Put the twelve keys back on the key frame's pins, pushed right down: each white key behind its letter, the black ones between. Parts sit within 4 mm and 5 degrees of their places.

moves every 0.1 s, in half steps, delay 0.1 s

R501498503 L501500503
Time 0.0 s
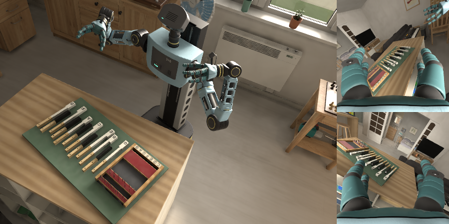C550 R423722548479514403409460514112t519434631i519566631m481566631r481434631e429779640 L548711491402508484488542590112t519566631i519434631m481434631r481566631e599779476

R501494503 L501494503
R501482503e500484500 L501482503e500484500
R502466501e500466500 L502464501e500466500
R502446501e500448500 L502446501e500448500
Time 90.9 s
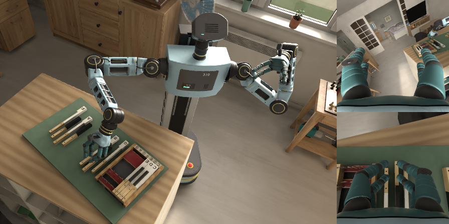C550 R446771405459576450422500563016t519483631i519516631m481516631r481484631e436725502 L632686472440508420429542557112t519566631i519434631m481434631r481566631e679754496

R389498602506500495500e525398608
R388498599511500493500
R386498599514500488500
R384498596517500486500
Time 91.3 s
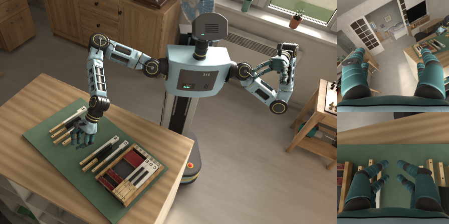C550 R427771422461578452422500563016t519483631i519516631m481516631r481484631e439707519 L632686472440508420429542557112t519566631i519434631m481434631r481566631e679754496

R384498596519502485500
R384500596519502485500
R387508593520502483500
R392516590520500483500
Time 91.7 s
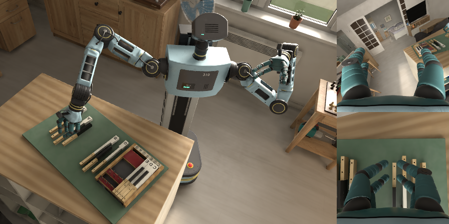C550 R409772437467586460422500563016t519483631i519516631m481516631r481484631e443700529 L632686472440508420429542557112t519566631i519434631m481434631r481566631e679754497

R407528578519500485500
R424534564517500486500
R445534548514500490500
R463528532511500493500
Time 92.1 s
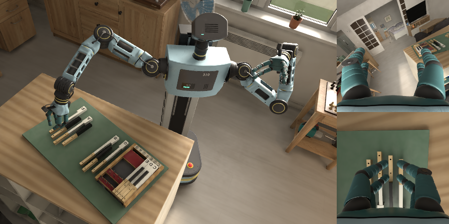C550 R395776449475592469422501563016t519483631i519516631m481516631r481484631e443703531 L631686472440508420429542557112t519566631i519434631m481434631r481566631e679754496

R479522521
R491516510
R496510505
hold
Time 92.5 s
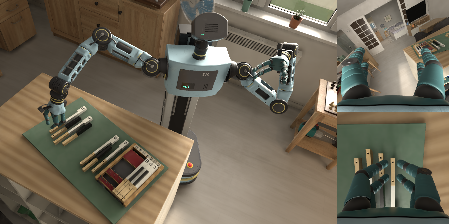C550 R391780452478593472422500563016t519483631i519516631m481516631r481484631e442705530 L631686472440508420429542557112t519566631i519434631m481434631r481566631e679754497

R501502503
hold
hold
hold
hold
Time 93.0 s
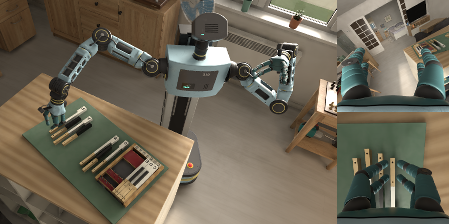C550 R391781452478593472422500563016t519483631i519516631m481516631r481484631e442705529 L632686472440508420429542557112t519566631i519434631m481434631r481566631e679754496

hold
R502498501
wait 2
R500506500
R500514500
R497522501
R499526502
R499522502
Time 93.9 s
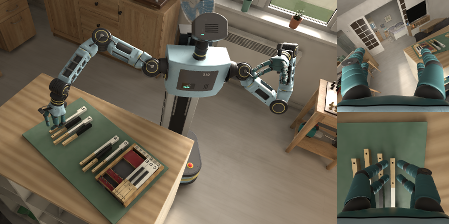C550 R391782452478593472422500563016t519483631i519516631m481516631r481484631e441705529 L632686472440508420429542557112t519566631i519434631m481434631r481566631e679754497

R501516503
R499508504
R496502505500502500500
R497502503
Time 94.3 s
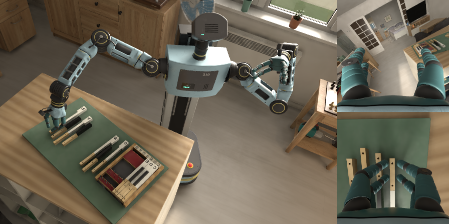C550 R391786452478593472422500563016t519483631i519516631m481516631r481484631e441706528 L631686471440508420429542557112t519566631i519434631m481434631r481566631e679754497

R499502502
R502506501
R502508501
R502508501
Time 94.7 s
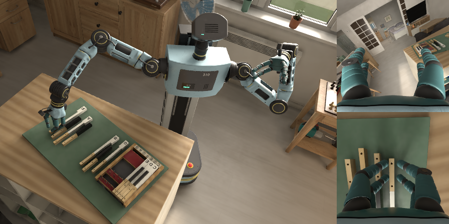C550 R390786452478593472423500564016t519483631i519516631m481516631r481484631e441706528 L632686472440508420429542557112t519566631i519434631m481434631r481566631e679754497

hold
hold
hold
hold
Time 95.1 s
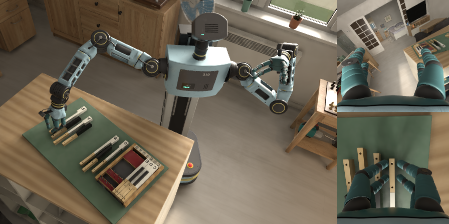C550 R390787452477593472423500564016t519483631i519516631m481516631r481484631e440707527 L632686472440508420429542557112t519566631i519434631m481434631r481566631e679754497

R504500501t500504500i500496500m500495500r500506500
R504500499e499506504
Rt500504500i500496500m500495500r500506500
Rt500504500i500495500m500499500r500501499
R502500501t500504500
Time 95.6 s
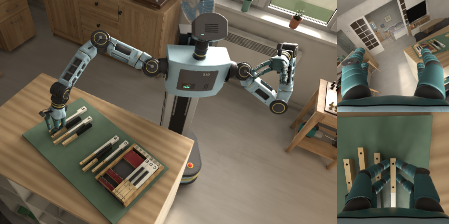C550 R391788452477593472423500564008t519488631i519512631m481513632r481488632e440707528 L632686472440508420429542557112t519566631i519434631m481434631r481566631e679754496

Rt500504500i500496500
Rt500504500i500495500
Rt500504500
Rt500502499i500497499m500494498r500504499
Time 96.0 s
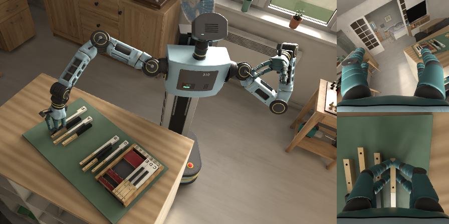C550 R391788452477593472423500564000t519493631i519507631m481514632r481487631e440707528 L632686472440508420429542557112t519566631i519434631m481434631r481566631e679754496

Rt500509495i500485492m500482492r500517493
Rt500516490i500474483m500471483r500528484
Rt500519488i500470479m500467479r500532480
R501490503t500514492i500477486m500475486r500525486
R501478503t500513493i500479487m500477487r500523488
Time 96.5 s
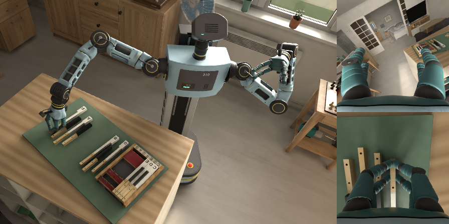C550 R391788452477593472423500564000t519494630i519506630m481511631r481489630e440707528 L631686471440508420429542557112t519566631i519434631m481434631r481566631e679754496

R501452503
R504430499
R516410488
R533406475500498500500
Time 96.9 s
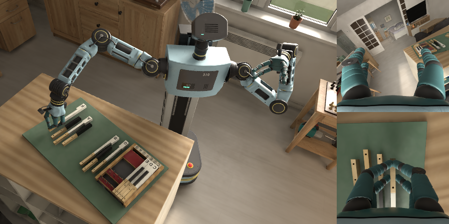C550 R391782452477593472423500564000t519494630i519506630m481511631r481489631e441706529 L631686471440508420429542557112t519566631i519434631m481434631r481566631e679754496

R558426453t500515492i500476485m500473485r500526486
R581456433t500517490i500473482m500471482r500529483
R599482418t500519488i500471479m500468479r500531480
R607496412502500501500t500514492i500478486m500475486r500524486
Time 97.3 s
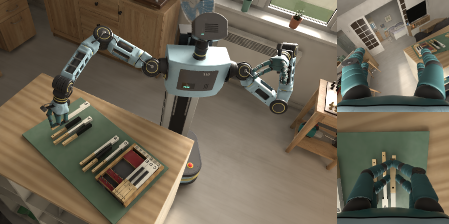C550 R400770444477593472423500563000t519494630i519506630m481511631r481489630e442702529 L632686472440508420429542557112t519566631i519434631m481434631r481566631e679754496

R609498410t500513493i500479487m500477487r500523488e483518447
R609500412
R609498412
R609498412
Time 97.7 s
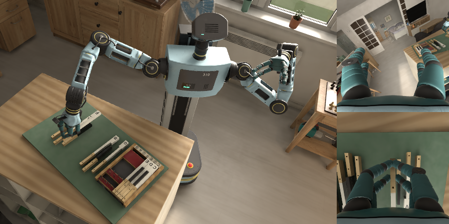C550 R416770430477594473423499563000t519494630i519506630m481511631r481489630e440704521 L632686471440508420429542557112t519566631i519434631m481434631r481566631e679754496

R609498412
R607500412
R607500412
R605500411t500514492i500478486m500475486r500524486
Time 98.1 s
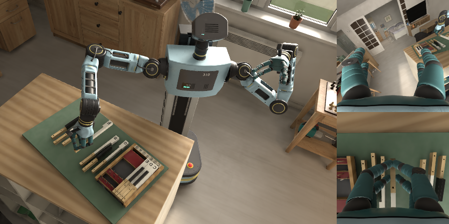C550 R431770418477594474423498563000t519494630i519506630m481511631r481489630e437714508 L632686471440508420429542557112t519566631i519434631m481434631r481566631e679754496

R605500411t499516491i500475483m500472484r500527484
R607500412500500500500t499518490i500472481m500469481r500530482
R611498411t500519488i500471479m500468479r500531480
R613496412
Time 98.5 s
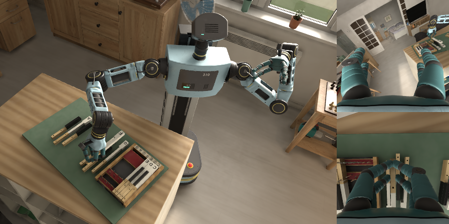C550 R447770404477594473423499563000t519494630i519505630m481511631r481489630e440738490 L631686471440508420429542557112t519566631i519434631m481434631r481566631e679754496

R613498412
R608502414t500519489
R595506423
R581508435m500468480e563496434
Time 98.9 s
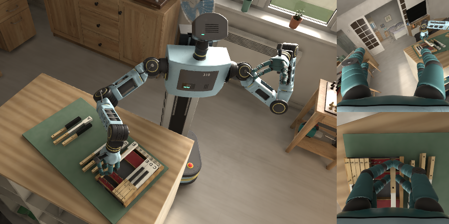C550 R466770388477594474423499564000t519494629i519506630m481511631r481489630e453747471 L632686471440508420429542557112t519566631i519434631m481434631r481566631e679754496

R561508452e544488453
R542506467e528486469
R522508482e514488483
R511510493e506496494
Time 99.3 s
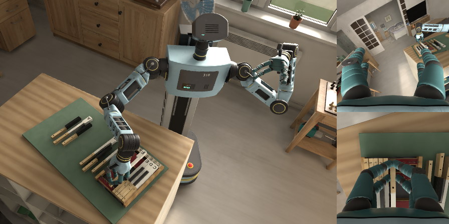C550 R476772380477594474423498563000t519494630i519506630m481511631r481489630e462746462 L632686471440508420429542557112t519566631i519434631m481434631r481566631e680754497

Rt500514493i500477486m500475487r500524487e503500497
R500506500500498500500t500513493i500479487m500477488r500522488
R499502502
hold
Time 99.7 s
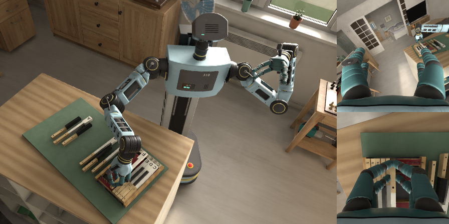C550 R477773379477594474422498563000t519494630i519506630m481511631r481489630e462746461 L632686471440508420429542557112t519566631i519434631m481434631r481566631e679754497

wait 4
R499498504
hold
hold
Rm500476487
hold
hold
R499502502500502500500
R499506502
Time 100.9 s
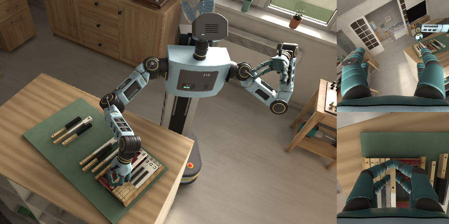C550 R477773379477594474422498563000t519494630i519506630m481511631r481489630e462746461 L632686471440508420429542557112t519566631i519434631m481434631r481566631e679754497

R499510502
R499512502500502500500
R499514504
R499514504
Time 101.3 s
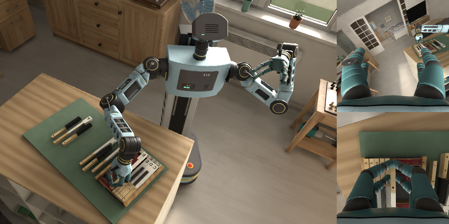C550 R477775379476594474423498564000t519494630i519506630m481511631r481489630e462746461 L632686471440508420429542557112t519566631i519434631m481434631r481566631e679754497

R499514504497500501500
R499514504495500503500
R499510504
hold
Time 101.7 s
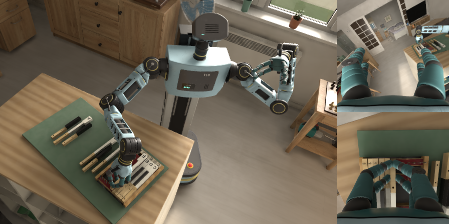C550 R477777379475593473423498564000t519494630i519506630m481511631r481489630e462747462 L632686471440508420429542557112t519566631i519434631m481434631r481566631e679754497

hold
R499500504
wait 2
R499502504497500501500t500511495i500483490m500481490r500519491
R499502504497500503500t500504498i500494497m500493497r500507497
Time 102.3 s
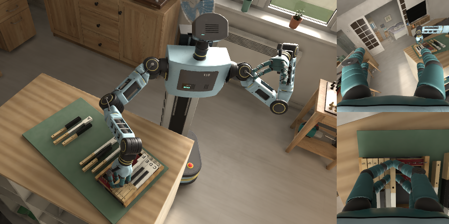C550 R477778379475593472423499564000t519494630i519506630m481511631r481489630e461748463 L632686471440508420429542557112t519566631i519434631m481434631r481566631e679754497

R499504504t500499500i500501500m500501500r500499500
Rt500497500i500504500m500503500r500497500
Rt500495500i500506500m500505500r500496500
R499500502t500493501i500508500m500506500r500495500
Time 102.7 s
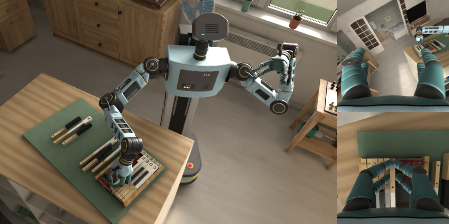C550 R477778380474592471423498564000t519492630i519507630m481513631r481487631e461748463 L632686472440508420429542557112t519566631i519434631m481434631r481566631e679754497

R499488502t500494501m500506500r500494500
R497478503t500496501i500505501m500503500r500494501
R484478505501498496500m500499500r500498501
R470486509502498492500t500498500r500502500
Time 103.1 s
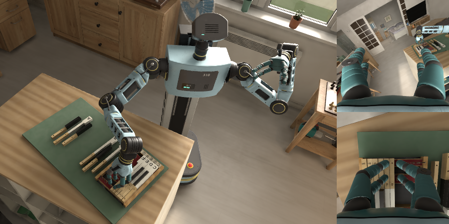C550 R476777380474592471423498564014t519485631i519515631m481519631r481481631e461748463 L632686471440508420429542557112t519566631i519434631m481434631r481566631e679754496

R470502509504498493500t500499500m500498500r500503500
R479516508
R491520503
R497518501
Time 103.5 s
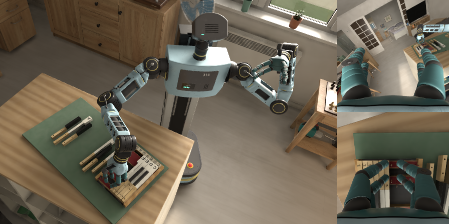C550 R472777381477593472422500563016t519484631i519516631m481517631r481483631e459747465 L632686472440508420429542557112t519566631i519434631m481434631r481566631e679754497

hold
hold
hold
hold
R498486506497500503500
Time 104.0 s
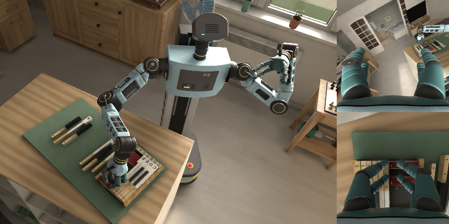C550 R472778381477593472422500563016t519484631i519516631m481517631r481484631e459747465 L632686472440508420429542557112t519566631i519434631m481434631r481566631e679754497

R493470510492500506500
R478460523484500512500
R459458538478500516500
R439472554478500518500
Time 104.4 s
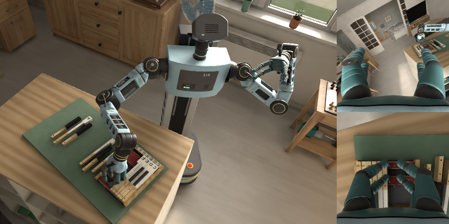C550 R471775382475592469422500563016t519484631i519516631m481517631r481483631e457747467 L632686471440508420429542557112t519566631i519434631m481434631r481566631e679754497

R422484564481500515500
R414494568494500506500
R411498564505500497500
R415508559516500488500
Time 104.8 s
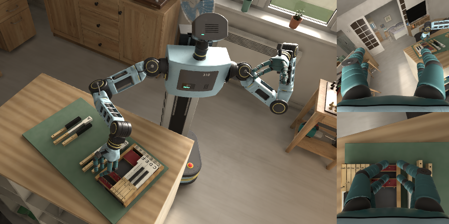C550 R459772391468585459422500563016t519484631i519516631m481517631r481483631e446743479 L632686472440508420429542557112t519566631i519434631m481434631r481566631e679754496

R418518554522500484500
R428528549520500483500
R439532542517500486500
R454532534
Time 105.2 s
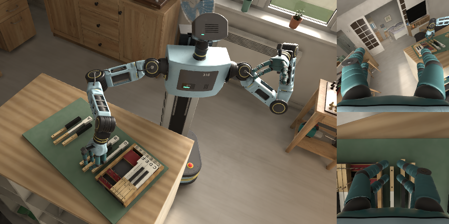C550 R448774399474591467422500563016t519484631i519516631m481517631r481483631e440737489 L632686471440508420429542557112t519566631i519434631m481434631r481566631e679754496

R467526525508500496500
R481520515
R491516510503500499500
hold
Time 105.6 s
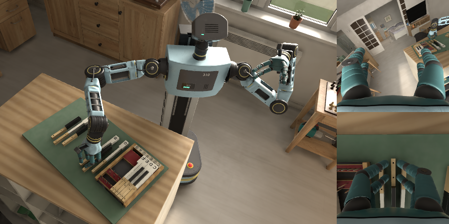C550 R441779403477593472422500563016t519484631i519516631m481517631r481483631e438734493 L632686471440508420429542557112t519566631i519434631m481434631r481566631e679754496

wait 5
R502500501
hold
hold
hold
R502510501
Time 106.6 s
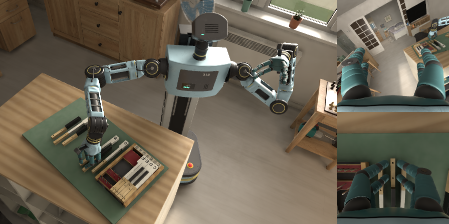C550 R441781403477593472422500563016t519484631i519516631m481517631r481483631e438734494 L632686471440508420429542557112t519566631i519434631m481434631r481566631e679754497

R502522501
R502530501
R502530501
R501526503
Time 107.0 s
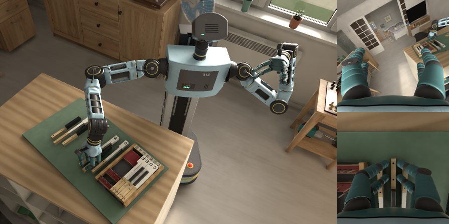C550 R441783403477593472422500563016t519484631i519516631m481517631r481483631e438734493 L632686471440508420429542557112t519566631i519434631m481434631r481566631e679754497

R501522503
R501514503
hold
hold
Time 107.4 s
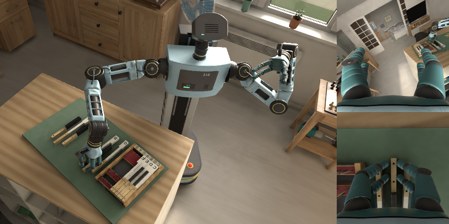C550 R442787403477593472422500563016t519484631i519516631m481516631r481483631e439735493 L632686471440508420429542557112t519566631i519434631m481434631r481566631e679754497

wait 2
R499502502t500504500i500495500m500496500r500505500
hold
Rt500504500i500495500m500495500r500505500
Rt500504500i500495500m500495500r500505500
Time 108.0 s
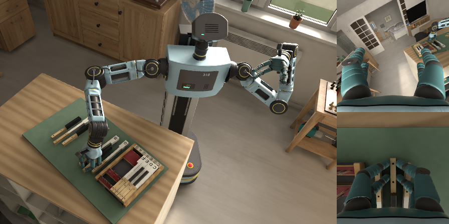C550 R442788403477593472422500563010t519487631i519513631m481514631r481486631e439735493 L632686471440508420429542557112t519566631i519434631m481434631r481566631e679754496

Rt500504500i500495500m500501500r500500499
Rt500504501i500495500m500501500r500500499
Rt500504500i500495499
Rt500501499i500499499m500498499r500502499
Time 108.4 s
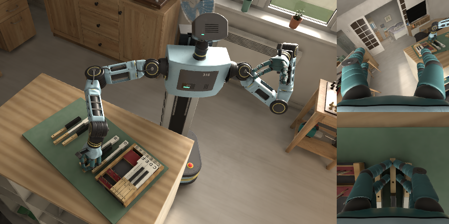C550 R442788403477593472422500563000t519491631i519508631m481514632r481487631e439735493 L632686471440508420429542557112t519566631i519434631m481434631r481566631e679754496

Rt500508496i500487494m500485494r500514495
Rt500515491i500476485m500473486r500526487
Rt500517490i500473482m500471483r500529484
Rt500514493i500478487m500476488r500523488
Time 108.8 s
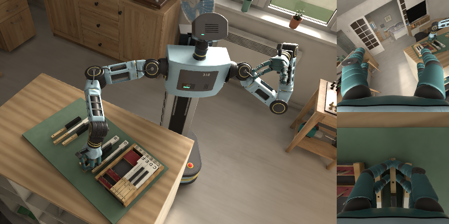C550 R442788403477593472422500563000t519494630i519505630m481512631r481489630e439735493 L632686471440508420429542557112t519566631i519434631m481434631r481566631e679754496

R501490503
R501478503
R501450503
R504426499
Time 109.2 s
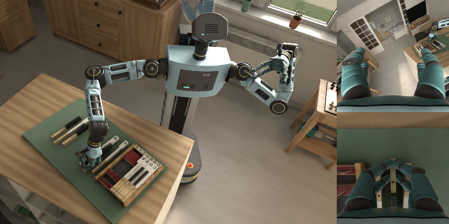C550 R442786403477593472422500563000t519494630i519506630m481512631r481489630e439735494 L632686471440508420429542557112t519566631i519434631m481434631r481566631e679754497

R521408488
R544406474t500515492i500476485m500475486r500524487
R574430452t500517490i500473482m500472483r500527484
R600460435502500501500t500519489i500471480m500469481r500530482
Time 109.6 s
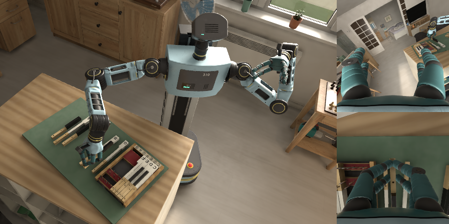C550 R445773401478593472422500563000t519494630i519505630m481512631r481489630e439735491 L632686472440508420429542557112t519566631i519434631m481434631r481566631e679754497

R615486425t500520488i500469478m500468479r500531480
R620500422501500503500m500468480
R609506431
R593508443
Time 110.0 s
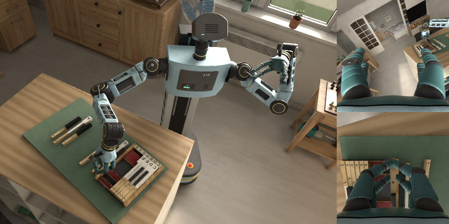C550 R462770389477594473422499563000t519494630i519506630m481511631r481489630e449743474 L632686471440508420429542557112t519566631i519434631m481434631r481566631e679754497

R569508459499500502500
R549506471
R528508484t500517490i500472481m500471483r500528483
R513510492t500513493i500477486m500477488r500523488
